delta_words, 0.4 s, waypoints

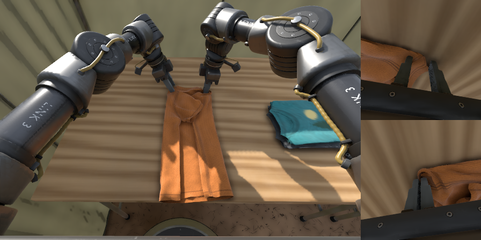R 109 490 549, -10 99 0, -1 0 -100, 3. L -38 495 574, 40 91 -6, 2 5 100, 32. Base. Head 0 52. Camera 1293, 0 79 62, 100 0 0

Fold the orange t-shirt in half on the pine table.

R down 1 away 1 close 3 L down 2 near 2 close 11 B500500500 E500499
